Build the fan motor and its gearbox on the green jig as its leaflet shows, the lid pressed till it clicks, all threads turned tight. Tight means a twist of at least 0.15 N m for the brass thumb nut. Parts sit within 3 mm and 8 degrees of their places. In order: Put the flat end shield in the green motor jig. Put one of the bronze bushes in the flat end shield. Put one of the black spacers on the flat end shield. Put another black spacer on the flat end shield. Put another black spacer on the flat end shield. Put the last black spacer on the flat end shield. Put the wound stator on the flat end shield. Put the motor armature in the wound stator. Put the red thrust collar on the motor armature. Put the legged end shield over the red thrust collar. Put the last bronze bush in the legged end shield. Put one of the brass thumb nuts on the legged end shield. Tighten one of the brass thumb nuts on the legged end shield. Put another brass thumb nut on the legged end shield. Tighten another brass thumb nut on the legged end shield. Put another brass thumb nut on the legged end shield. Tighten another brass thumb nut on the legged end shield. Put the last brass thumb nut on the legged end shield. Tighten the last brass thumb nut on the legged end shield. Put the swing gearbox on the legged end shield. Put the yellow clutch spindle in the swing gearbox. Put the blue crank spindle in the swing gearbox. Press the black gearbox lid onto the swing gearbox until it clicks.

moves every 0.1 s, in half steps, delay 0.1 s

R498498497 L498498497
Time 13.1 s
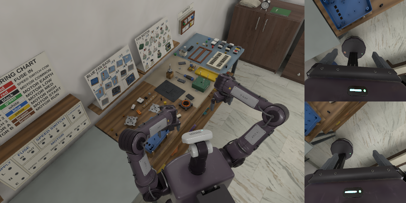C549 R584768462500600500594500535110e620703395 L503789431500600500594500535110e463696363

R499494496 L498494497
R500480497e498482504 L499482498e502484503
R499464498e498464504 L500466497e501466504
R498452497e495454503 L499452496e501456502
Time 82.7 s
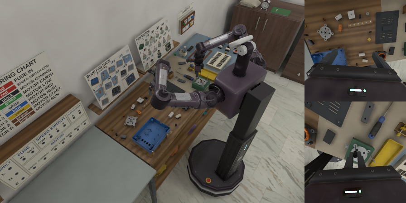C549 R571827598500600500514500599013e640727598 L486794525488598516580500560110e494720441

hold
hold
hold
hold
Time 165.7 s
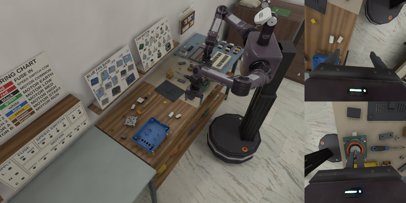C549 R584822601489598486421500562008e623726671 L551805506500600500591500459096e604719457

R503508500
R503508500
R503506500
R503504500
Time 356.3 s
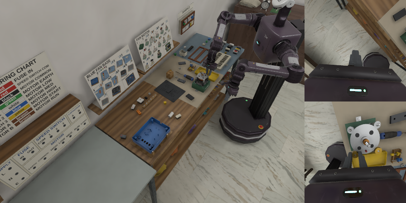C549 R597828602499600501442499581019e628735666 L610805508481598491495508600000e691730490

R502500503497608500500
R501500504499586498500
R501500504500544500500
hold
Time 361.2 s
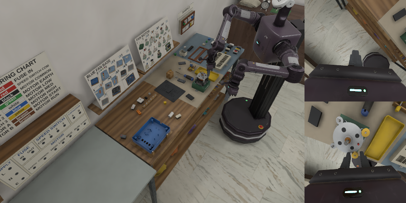C549 R597828602499600500518500598029e635716656 L609805509481598491495508600000e691730490

hold
hold
hold
hold
R501498504500506500500
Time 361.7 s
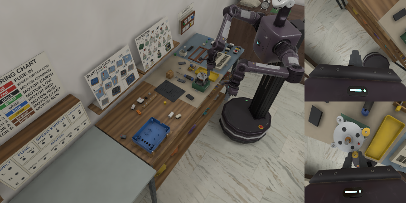C549 R597828602499600500517500598020e635716656 L610805508481598491495508600000e691730490

R501500504500542500500
R501500504500582500500
R501500504500602500500
R501500504498608501500
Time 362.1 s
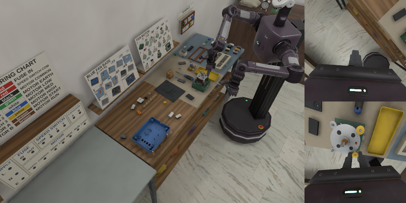C549 R597828602499600500555500583020e632720659 L610805508481598491495508600000e691730490

R502500506498608501500
R502500506500608500500
R502500503499608498500
R502500503498608501500
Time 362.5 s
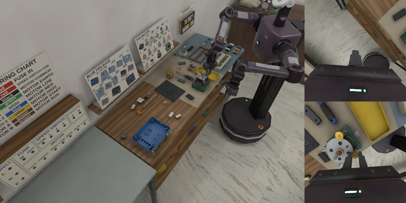C549 R596828602499600501599501516019e630727663 L609805509481598491495508600000e691730490

R502500503498606501500
R502500503500606500500
R502500503500608500500
R502500503498608501500e497514500
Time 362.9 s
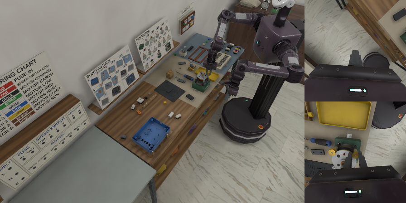C549 R597828602499600501585501448019e628732665 L610805509481598491495508600000e691730490

R501500504498606501500e499506496
R501500504500606500500e500506493
R501500504500608500500e501500494
R501500504500608500500e501500494
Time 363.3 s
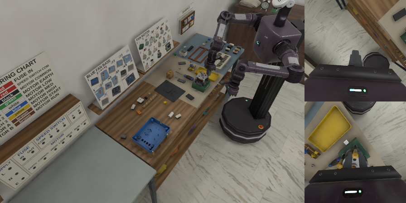C549 R597828602499600501521501402019e628734666 L610805508481598491495508600000e691730490

R501500504500608500500e501500494
R501500504500608500500
R501500504500606500500e500506493
R502500506498606501500e501498494
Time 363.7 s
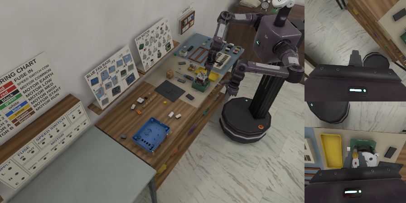C549 R597828602500600501443500418019e628735665 L610805508481598491495508600000e691730490

R502500506500608500500e501498494
R502500506500608500500e500504493
R502500506500608500500e500504493
R502500506500606500500e501500492
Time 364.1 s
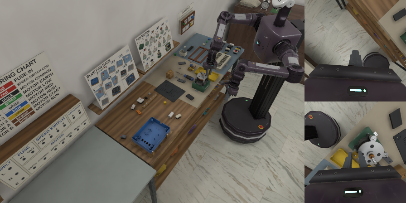C549 R596828602500600500400500495019e628735666 L609805508481598491495508600000e691730490

R502500506500606500500e501500494
R503500508500608500500e500504493
R503500508500608500500e500504493
R505500507500606500500e500504493
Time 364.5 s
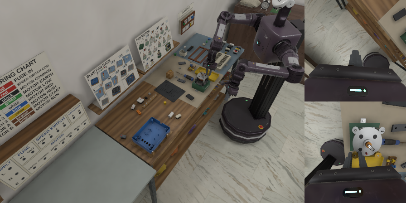C549 R596828602499600500428499570019e628735666 L609805508481598491495508600000e691730490

R505500507499606498500e498514497
R503500505499602498500e497522500
R503500505500568500500
hold
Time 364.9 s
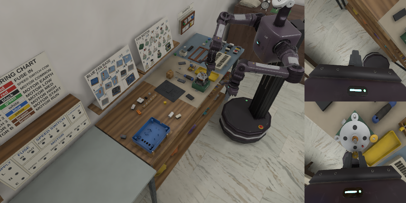C549 R596828602499600500496500600019e627737666 L610805509481598491495508600000e691730490

R503500505500504500500
hold
R502498503
hold
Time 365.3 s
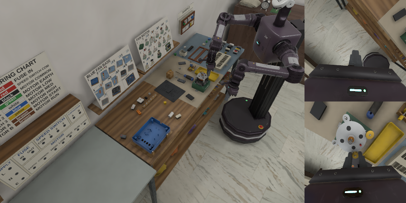C549 R596828602499600500501500600019e627738667 L610805509481598491495508600000e691730490

hold
hold
R502498503500500500500
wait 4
R502498503500500500510
hold
hold
hold
R504500502500474500500
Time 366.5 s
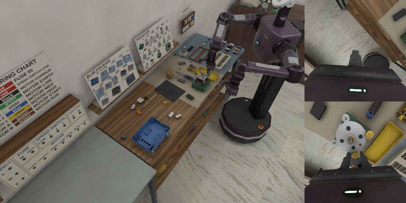C549 R596828602499600500501500600029e627738667 L610805509481598491495508600000e691730490

R504500502500430500500
R504500502500402500500
R504500502500394500500e506474484
R502498503500392500500
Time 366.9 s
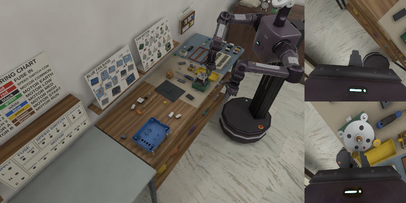C549 R597829602500600500440500580029e628734665 L609805509481598491495508600000e691730490

R502498503501392502500
R504498502501392502500e509474481
R501498502500394500500
R500498503500394500500
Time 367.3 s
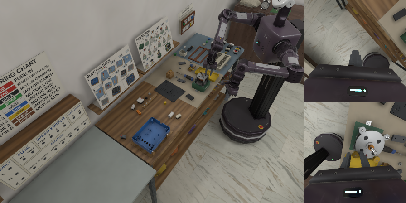C549 R597828602500600500401500512029e630727663 L610805509481598491495508600000e691730490

R502498503500392500500e513470476
R502498503500392500500
R502498503501392502500e505490487
R504498502501394502500e498506494
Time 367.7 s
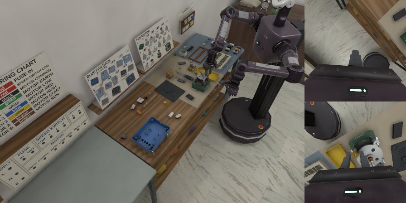C549 R596828602499600501424500435029e632722660 L610805509481598491495508600000e691730490

R502500503500394500500e498508497
R501500504500392500500e499504496
R502498503500392500500e500504493
R503498500500392500500e500504493
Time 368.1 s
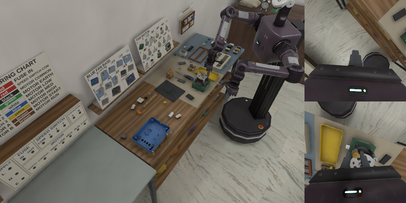C549 R596829602499600500495500400029e632722660 L609805509481598491495508600000e691730490

R503498500500394500500e498508494
R502498503500394500500e499504496
R502498503500392500500e501500494
R502498503500392500500e500502493
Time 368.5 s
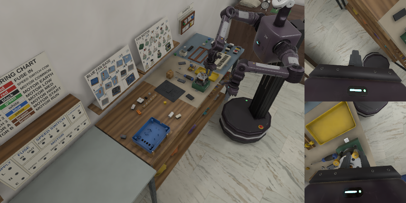C549 R597828602499600500569501428029e632722660 L610805509481598491495508600000e691730490

R501498502500392500500e499506496
R501500502500392500500e499506496
R502500503500394500500e501502494
R502498503501392502500e501500494
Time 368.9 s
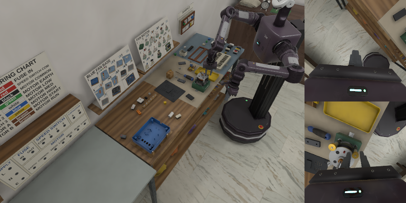C549 R596829602500600500600500501029e632722660 L609805509481598491495508600000e691730490

R502498503501392502500e499504496
R501498502500392500500
R501498502500394500500
R501498502500394500500
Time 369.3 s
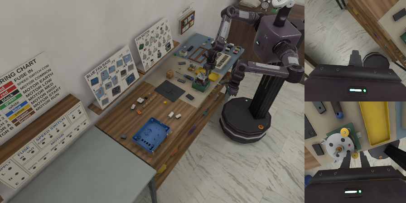C549 R596829602499600500575501567029e632721659 L609805509481598491495508600000e691730490

R504498502502392499500
R504498502500416500500
R502498503500460500500
hold
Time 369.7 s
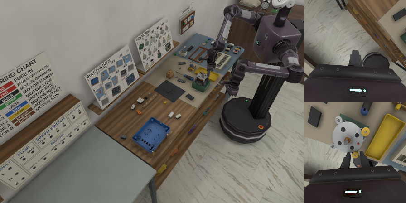C549 R597828602500600500515500599029e636715655 L610805508481598491495508600000e691730490

hold
hold
R501498502500502500471
hold
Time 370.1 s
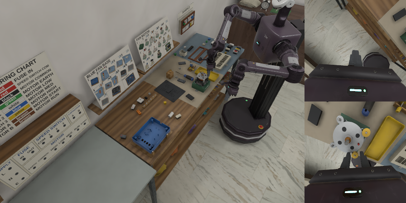C549 R596828602500600500516500599029e636715654 L609805509481598491495508600000e691730490

hold
hold
hold
hold
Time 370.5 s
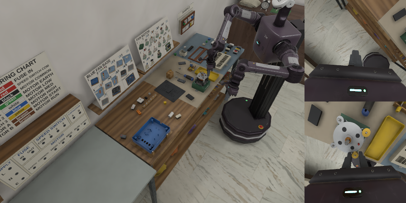C549 R596828602500600500516500599020e636715654 L610805509481598491495508600000e691730490

R503500505
hold
R503500505500524500500
R503500505498566501500
R503500505498596501500
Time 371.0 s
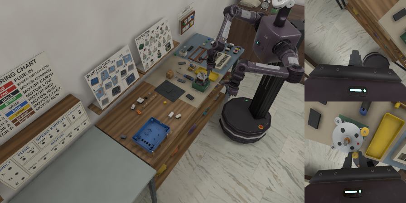C549 R596828602499600500538500593020e635716656 L610805508481598491495508600000e691730490

R502500503499608498500
R502500503499608498500
R502500503500608500500
R502500503500608500500
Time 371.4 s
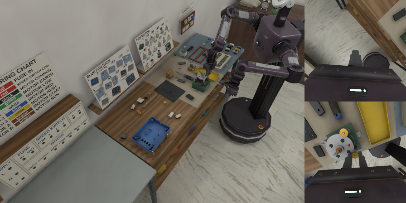C549 R596828602499600500593500536019e631723660 L609805509481598491495508600000e691730490

R502500503498606501500
R502500503498606501500
R502500503498606501500
R502500503500606500500
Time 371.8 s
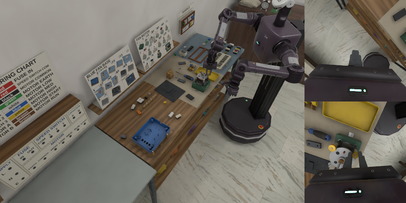C549 R597828602499600500594501467019e629728663 L610805509481598491495508600000e691730490

R502500503500608500500
R502500503498608501500
R501500504498606501500e498514497
R501500504498606501500e500504493
